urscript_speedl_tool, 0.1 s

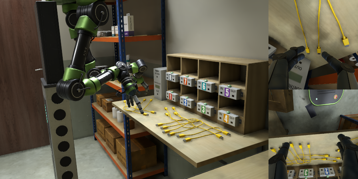R -10 417 1294, 24 97 11, -42 0 91, 126, tips 0 -75 146, 12 74 147, -12 74 147. L 44 457 1797, 29 93 21, -84 15 51, 45, tips 0 32 146, 12 -31 147, -12 -31 147. Base. Camera 1402, -1 23 97, 100 5 0

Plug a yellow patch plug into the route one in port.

speedl(in_tool([0.000, 0.000, 0.000, 0.00, 0.00, 0.00]), a=5) # right
rq_move(0) # right
set_thumb([0.000, 0.000, 0.000]) # right
set_index([0.000, 0.000, 0.000]) # right
set_middle([0.000, 0.000, 0.000]) # right
speedl(in_tool([-0.072, -0.061, 0.072, -0.18, 0.24, -0.22]), a=5) # left
rq_move(162) # left
set_thumb([0.000, 0.000, 0.000]) # left
set_index([0.000, 0.000, 0.000]) # left
set_middle([0.000, 0.000, 0.000]) # left
set_base([0.000, 0.000, 0.00])
